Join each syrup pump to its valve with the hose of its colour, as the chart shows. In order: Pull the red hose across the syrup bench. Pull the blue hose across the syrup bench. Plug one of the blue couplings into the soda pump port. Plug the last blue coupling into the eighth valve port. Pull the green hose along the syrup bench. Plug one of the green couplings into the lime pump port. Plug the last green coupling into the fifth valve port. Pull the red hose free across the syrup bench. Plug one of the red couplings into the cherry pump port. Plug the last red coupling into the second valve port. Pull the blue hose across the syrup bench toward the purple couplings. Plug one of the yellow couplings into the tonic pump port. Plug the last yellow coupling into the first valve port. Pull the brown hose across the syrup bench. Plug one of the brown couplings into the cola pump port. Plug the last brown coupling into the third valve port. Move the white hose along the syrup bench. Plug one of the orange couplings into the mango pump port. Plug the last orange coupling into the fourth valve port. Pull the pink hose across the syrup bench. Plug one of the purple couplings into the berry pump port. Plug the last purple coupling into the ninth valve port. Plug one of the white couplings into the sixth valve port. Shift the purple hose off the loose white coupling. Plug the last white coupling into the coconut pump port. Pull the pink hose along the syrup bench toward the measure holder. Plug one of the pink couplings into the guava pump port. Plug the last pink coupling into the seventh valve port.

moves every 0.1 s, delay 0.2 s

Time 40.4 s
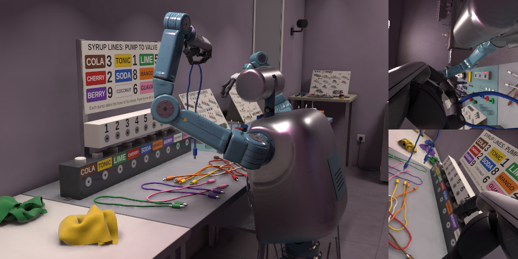C510 R548553766485598489412481456096t515488623i522605624m504606625e608573778 L503511656485575564414522454000t518463607i520448609m506455563e477546601

hold
hold
hold
hold
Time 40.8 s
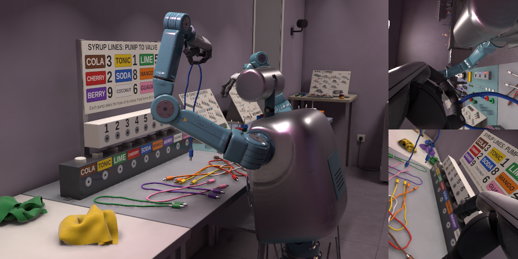C510 R548553766485598489412481456096t515488623i522605624m504606625e608573778 L503511656485575564414522454000t518463607i520448609m506455563e477546601

hold
L500504516501498498500e498505501
L499509532502495496500
L499512542502493494500
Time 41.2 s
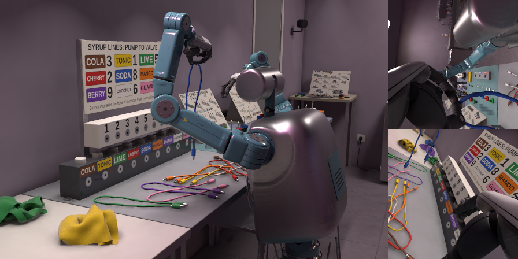C510 R548553766485598488412481456096t515488623i522605624m504606625e608573778 L503511657485575565414523453000t518463607i520448609m506455563e477546601

L499513544502493494500
L499512546503493494500
L499512546504492494500
L499513547504492494500
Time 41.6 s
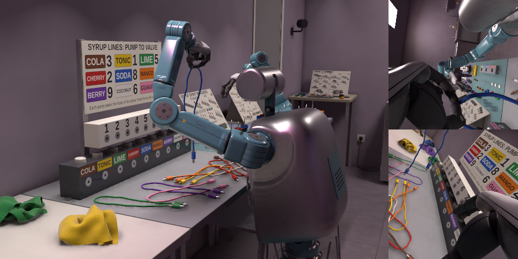C510 R548553766485598489412481456096t515488623i522605624m504606625e608573778 L502516674484575565422531446000t518463607i520448609m506455563e476551608

L499514548504492494500
L499514549505492494500
L500513548505493494500e502507515
L499513548505493494500e503502512
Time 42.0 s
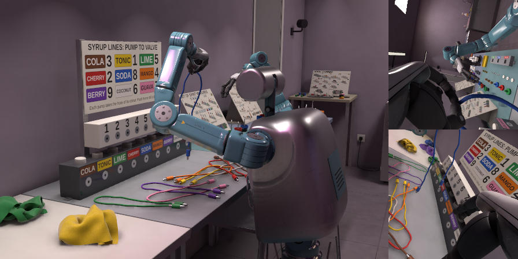C510 R548553766485598489412481456096t515488623i522605624m504606625e608573778 L502522695483573567432540439000t518463607i520448609m506455563e476556616

L499513548505492494500e504504514
L499515546505492494500
L499518541503493495500
L498522527500496497500
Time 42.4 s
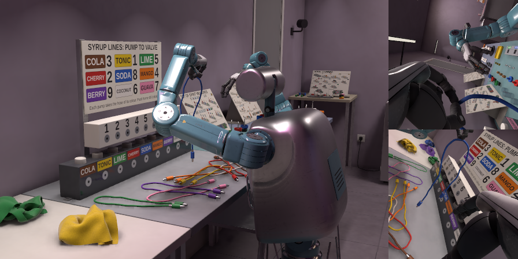C510 R548553766484598489412481456096t515488623i522605624m504606625e608573778 L501527716482570569443550435000t518463607i520448609m506455563e478558623

L498526511498499498500
L496525493496500500500
L495522479495501501500
L495519470495501501500
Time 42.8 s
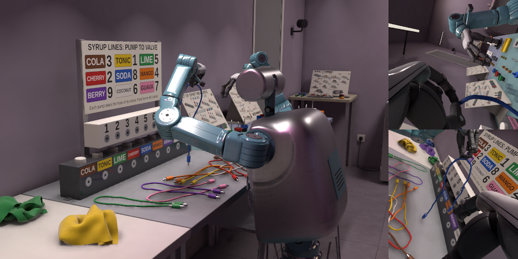C510 R548553766485598489412481456096t515488623i522605624m504606625e608573778 L501538725482571568448552432000t518463607i520448609m506455563e478563625

L494517466496501500500
L493517465495501500500
L493521464494502501500
L493524463493502501500
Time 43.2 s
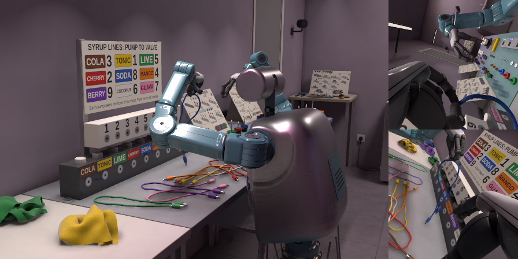C510 R548553766484598488412481456096t515488623i522605624m504606625e608573778 L498546712482575564447547430000t518463607i520448609m506455563e473569615

L493527462492502501500
L492529461492502500500
L492529461492502500500
L492530462491502500500
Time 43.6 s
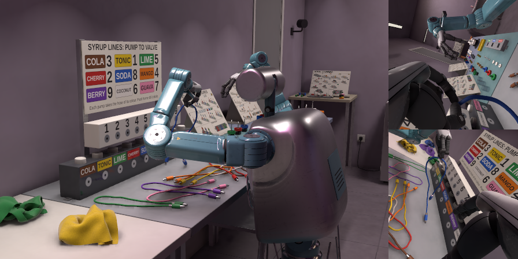C510 R548553766484598488412481456096t515488623i522605624m504606625e608573778 L495557696483581556444539427000t518463607i520448609m506455563e470576601

L493531462491502500500
L493533463491502500500
L492533464490502499500
L492534466490502499500
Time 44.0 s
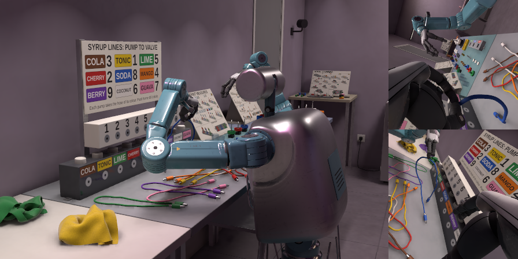C510 R548553766484598488412481456096t515488623i522605624m504606625e608573778 L492570679484587547442531424000t518463607i520448609m506455563e471584587

L493535467490502499500
L494536468490501499500
L493538469490501498500
L493539470490501498500
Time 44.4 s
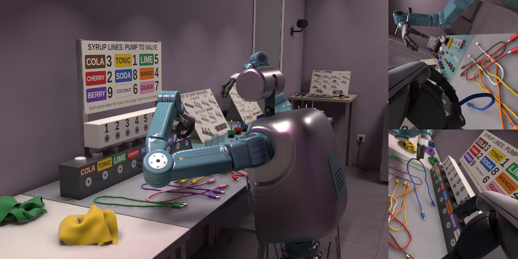C510 R548553766484598488412481456096t515488623i522605624m504606625e608573778 L489585664486593535441521422000t518463607i520448609m506455563e474590573

L493539470489501498500
L494538471489501498500
L494538473490501498500
L495537476491501498500
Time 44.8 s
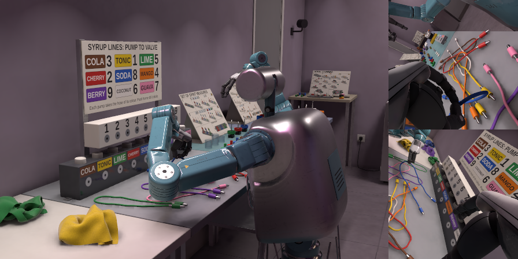C510 R548553766484598488412481456096t515488623i522605624m504606625e608573778 L487602650489597521440511421000t518463607i520448609m506455563e480595561

L495534480493500498500
L496530486494500498500
L497525490496500499500
L498515495497500499500
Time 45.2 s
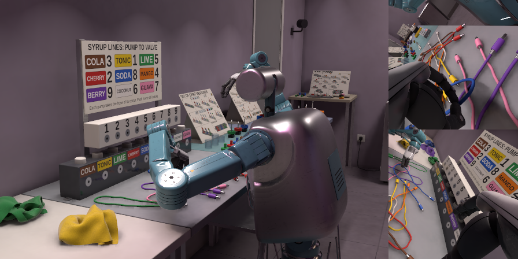C510 R548553766484598488412481456096t515488623i522605624m504606625e608573778 L485617640493599510440504420000t518463607i520448609m506455563e485598554

L499505498
hold
hold
hold
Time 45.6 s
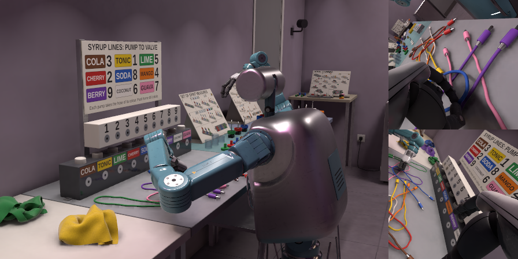C510 R548553766484598488412481456096t515488623i522605624m504606625e608573778 L484623638494600506440502420000t518463607i520448609m506455563e486598553

hold
hold
hold
hold
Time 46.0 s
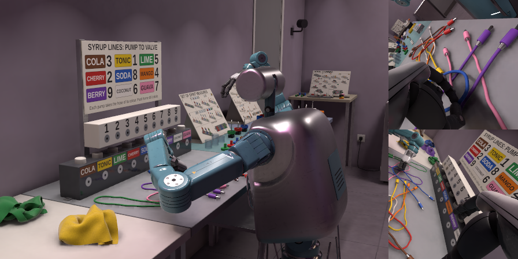C510 R548553766485598489412481456096t515488623i522605624m504606625e608573778 L484623638494600506440502420000t518463607i520448609m506455563e486598553

hold
hold
hold
hold
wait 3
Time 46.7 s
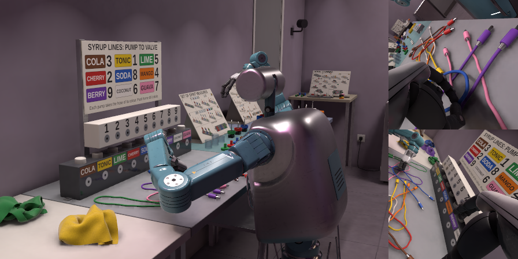C510 R548553766485598489412481456096t515488623i522605624m504606625e608573778 L484623638494600506440502420000t518463607i520448609m506455563e486598553

hold
hold
hold
hold
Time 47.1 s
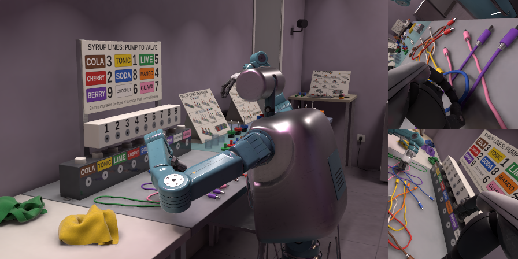C510 R548553766485598489412481456096t515488623i522605624m504606625e608573778 L484623638494600506440502420000t518463607i520448609m506455563e486598553

hold
hold
hold
hold
hold
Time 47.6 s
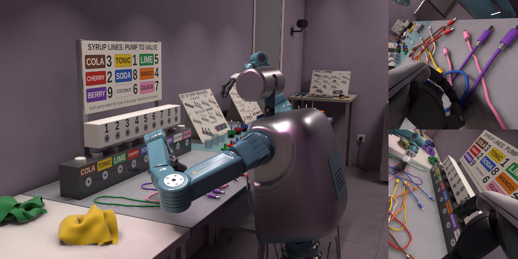C510 R548553766485598489412481456096t515488623i522605624m504606625e608573778 L484623638494600506440502420000t518463607i520448609m506455563e486598553

hold
hold
hold
hold
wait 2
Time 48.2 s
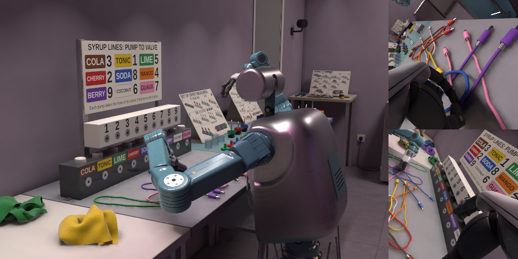C510 R548553766485598489412481456096t515488623i522605624m504606625e608573778 L484623638494600506440502420000t518463607i520448609m506455563e486598553

Lt501494500i499505500m500501503
Lt500507512i498488513m499503518
Lt500527518i500462518m499482550
Lt498546514i502454513m498448557
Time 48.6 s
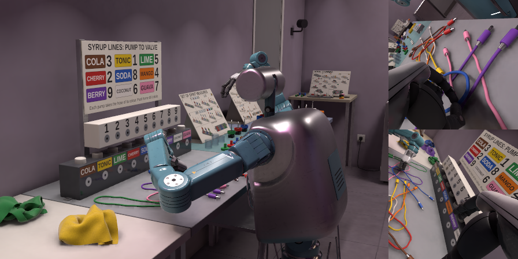C510 R548553766485598489412481456096t515488623i522605624m504606625e608573778 L484623638494600506440502420000t518463611i519447614m506458568e486598553

Lt497539505i504463502m500441541
Lt498524498i504483497m501459512
Lt499510497i503491497m502478499
Lm502484498
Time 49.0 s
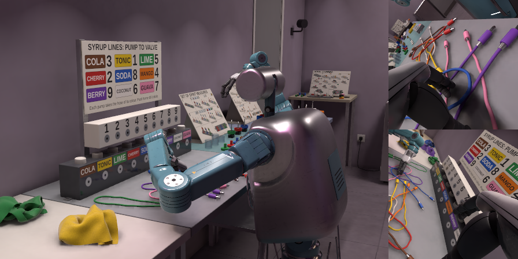C510 R548553766485598489412481456096t515488623i522605624m504606625e608573778 L484623638494600506440502420091t515508624i522399626m505404627e486598553

Li501497499m502487498
Lt500501500m501492499
hold
Lm500499500
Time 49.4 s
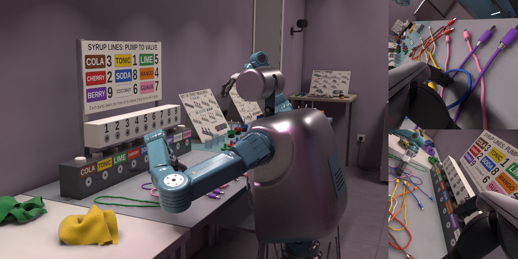C510 R548553766485598489412481456096t515488623i522605624m504606625e608573778 L484623638494600506440502420096t515512623i524394624m507388624e486598553

Lm500501500
Lm499503500
Lm499505501
Lm499505501
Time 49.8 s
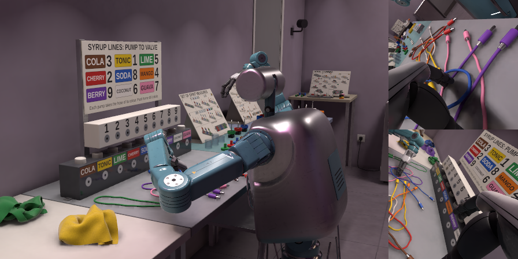C510 R548553766484598489412481456096t515488623i522605624m504606625e608573778 L484623638494600506440502420096t515512623i524394624m507388624e486598553

hold
hold
hold
hold
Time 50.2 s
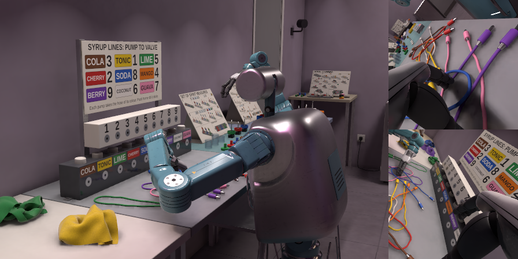C510 R548553766485598489412481456096t515488623i522605624m504606625e608573778 L484623638494600506440502420096t515512623i524394624m506393625e486598553

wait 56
Ri501500500m501500500
Ri502500500m502500500
Rm502500500
hold
hold
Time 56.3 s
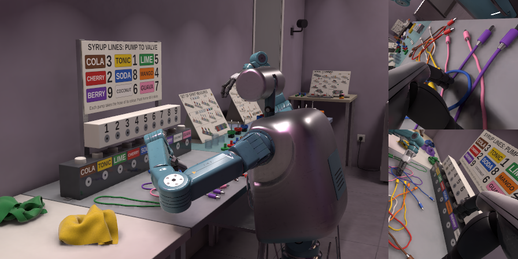C510 R548553766485598489412481456096t515488623i523605624m506606625e608573778 L484623638494600506440502420096t515512623i524394624m506393625e486598553

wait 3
R488506491t500507501i500493501m500497500 L497486495501495499500t500492501i500507501m500503500
R475514482501500500500t500513501i500488501m500492500 L494472489501491498500t500487501i500513501m500509500
R466519475t500515501i500486501m500488500 L490463483502487497500t500484501i500515501m500512500
R462520473501499499500t500513500i500488500m500488500 L487460479502485496500t500486500i500513500m500512500
R461521472501499499500t500512500i500488500m500488500 L486459476502484496500t500487500i500512500m500512500
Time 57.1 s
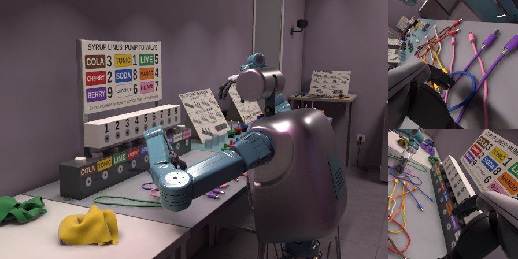C510 R541557761485598490412482456085t516498624i523596625m506601625e605575778 L482615635495600507447504415085t515502624i524405625m506399625e488593549

R461522472502499499500t500513500i500489500m500488500 L485459475502484496500t500486500i500512500m500512500
R461522472t500514500i500488500m500488500 L485459476502484496500t500486500i500512500m500512500
R461522471501499500500t500511500i500488500m500488500 L485458476503484497500t500489500i500512500m500512500
R461522471502499499500t500509500i500488500m500488500 L485458476503485497500t500491500i500511500m500512500e509483490
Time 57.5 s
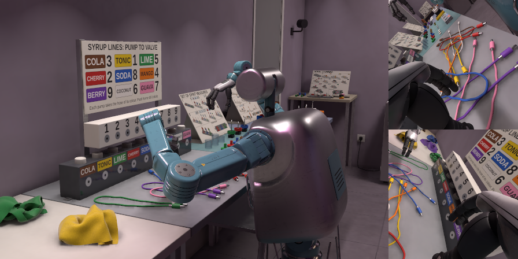C510 R525566749487599492412485454055t516513624i523581625m506585625e593578778 L477597625499600510469509405053t515485624i524420625m506415625e493585541

R461522472502499499500t500508500i500495500m500488500 L486458477503485497500t500493500i500505500m500512500
R461521472502499499500t500502500i500496500m500495500 L486458477503485497500t500498500i500504500m500505500
R461522472502499499500t500503500m500495500 L486459477503486498500t500498500m500505500
R461521472502499500500t500507498i500494499m500496499e467503487 L486459476502487498500i500502500m500501500
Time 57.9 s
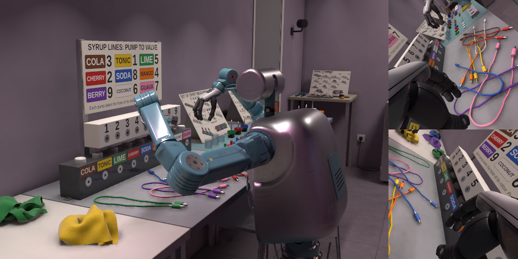C510 R508576737489599494413487453030t515525625i523569626m506570625e578581775 L470579615501599515492515401029t515474624i524432625m506430625e496579539

R461521472502499500500t500501500i500499500m500498500e467503485 L487459477502488498500t500493498i500504499m500504499
R461521472502499499500t500507498i500496499m500497499e467503483 L488463480502491499500t500499500i500501500m500501500
R460522472502499499500t500498500i500502500m501500500 L490470483501494499500t500495499i500503499m500503499
R460521472502499499500 L494482490500497500500t500503501i500498501m500500501
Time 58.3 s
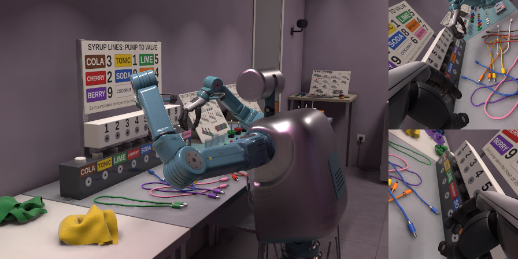C510 R491585725491600497413490451022t515529624i523565625m506567625e563582768 L465561605501598519511519402022t515471624i524435625m506433625e491575543

R461520471502499499500t500496501 Li500498500
R460520471502499500500 Lt500503501
R460520472503498500500m499500500 L500501500500500500500i500499500
R464519475
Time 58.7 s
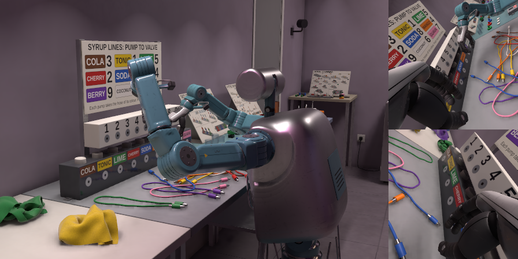C510 R475594712493600500414494449024t515527624i523567625m507566625e548583757 L463555601500598519514519403024t515472624i524434625m506433626e489574545

R468518477502499499500 L500500500
R475518482502499499500
R482517487502499500500
R490511494
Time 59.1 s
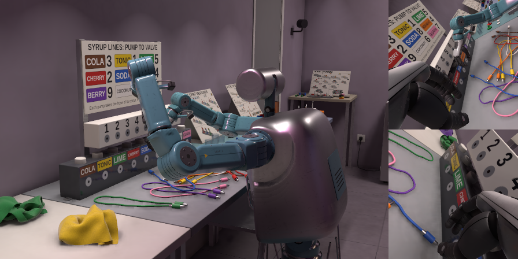C510 R460602701495600503415498447025t515527624i523567625m506566625e538584745 L463555601500598519515519403025t515473625i524433625m506433626e489574545

hold
hold
R500500501
hold
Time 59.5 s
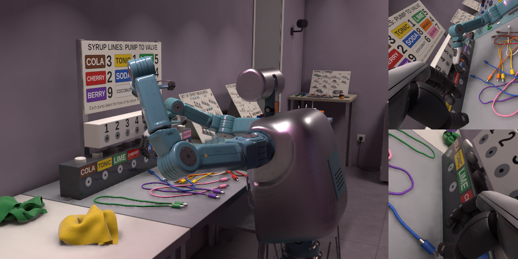C510 R457606699495600504416498446025t515527624i523567625m506566625e537585743 L463555602500598519514519403025t515473625i524433625m506433626e489574545

hold
R500512500502502501500
R500525500503503502500
R499532500503503502500
R499532500503503502500e504514503
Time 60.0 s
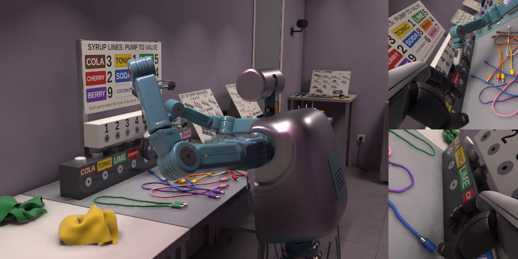C510 R456611699494600507414498448025t515527624i523567625m506566625e538587744 L463555601500598519514519403025t515473625i524433625m506433626e489574545

R500526499
R500517499
R500511500
R500508500
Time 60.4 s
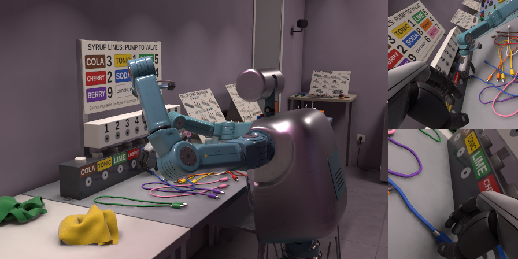C510 R456622699492599510413498450025t515527624i523567625m506566625e539593744 L463555601500598519515519403025t515473625i524433625m506433626e489574545

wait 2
R500502501
Rt500501500
Rt500504500i500499500m500499500
R500502500t501514497i500494499m500494498
Rt502523492i499489497m500489496
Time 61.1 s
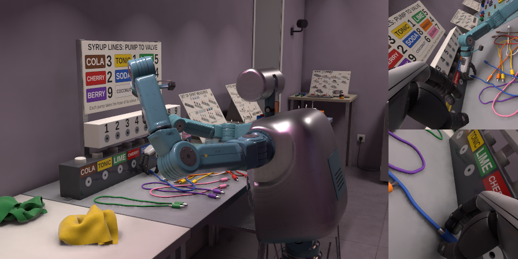C510 R456623699492599510413498450024t515527624i523567625m506566625e539594744 L463555601500598519514519403025t515473625i524433625m506433626e489574545

Rt503526490i498487496m500488495
Rt502520492i498488496m500489496
hold
Ri499488496m499489496
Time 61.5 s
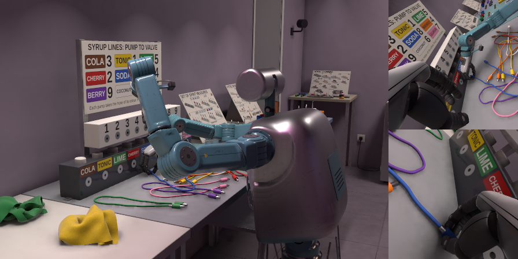C510 R456624699492599510413498450010t516537622i523563624m507562624e539594744 L463555601500598519515519403025t515473625i524433625m506433626e489574545

Rt502520492m499489496
hold
hold
hold
R502490501500496500500
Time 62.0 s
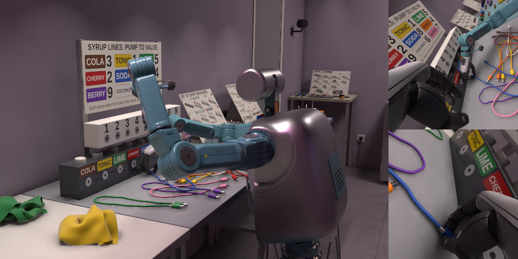C510 R456624699492599510413498450010t516537622i524562624m507561624e539594744 L463555601500598519514519403025t515473625i524433625m506433626e489574545

R503481502500492501500
R504479503500487502500t501518493i498489497m499490496
R504484503500484502500t500513495i499492498m499493497
R504488504500482503500
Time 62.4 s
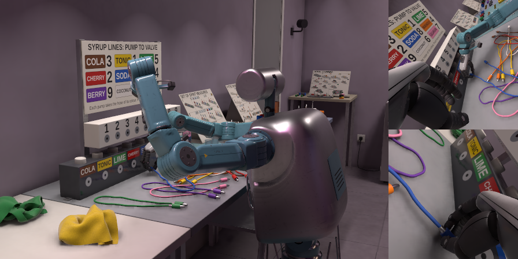C510 R457618700489599509419497441010t516537623i523562624m506561624e540591746 L463555601500598519514519403025t515473625i524433625m506433626e489574545

R504488504500481503500
R506487504499482502500
R507486503499482502500
R505488504499484502500
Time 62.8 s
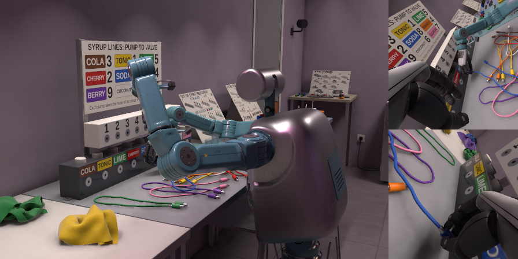C510 R459612701484599505438493422010t516536623i524562625m506561624e541590747 L463555602500598519514519403025t515473625i524433625m506433626e489574545

R502490505499487502500
R500494503499492501500
R500498501500497500500
hold
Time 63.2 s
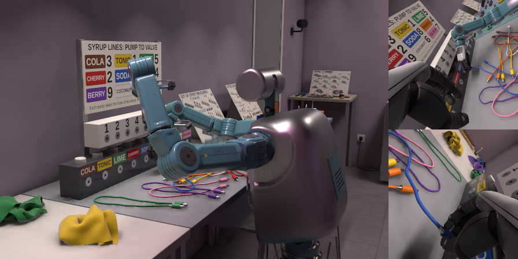C510 R460608703480598500454491412010t516536623i524562625m506561624e540589747 L463555602500598519514519403025t515473625i524433625m506433626e489574545

hold
R500504505501498502500
R500508510502497503500
R500510513502497504500
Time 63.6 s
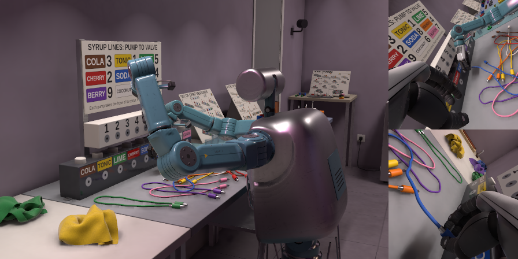C510 R460609703479598500456491411010t516536623i524562625m506561624e540589747 L463555601500598519515519403025t515473625i524433625m506433626e489574545

R499508511502497504500
R497506508502498502500
R495503505
R494502502
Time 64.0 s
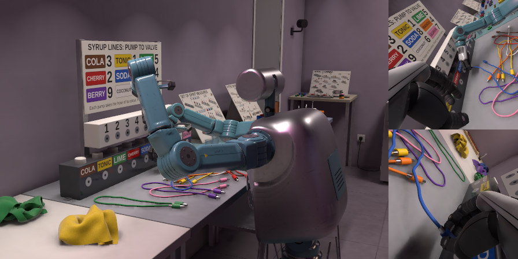C510 R459612708475597502460492409010t516536623i524562625m506561624e542591749 L463555602500598519514519403025t515473625i524433625m506433626e489574545

R493502501
R495501501
R497500501
R498499502
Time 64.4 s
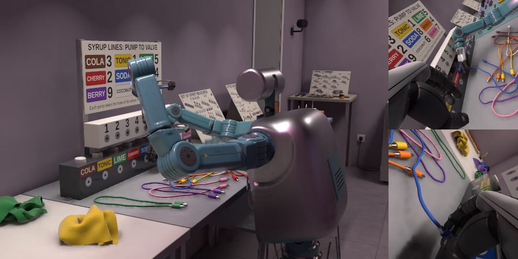C510 R457613709475597502460492409010t516536623i524562625m506561624e540591747 L463555601500598519515519403025t515473625i524433625m506433626e489574545

hold
Rt500514495i499491497m500491496
Rt500517494i498490497m500490496
R500500501500500501500t501521492i498488496m499488495
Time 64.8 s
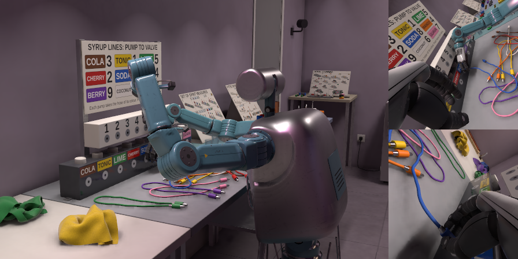C510 R456613709475597502460492409010t516536623i524562625m506561624e540590747 L463555601500598519514519403025t515473625i524433625m506433626e489574545

R499498501501500502500
R498496502502500504500t501522491i498486496m499487494
R497497503502500504500
R496499504502500503500
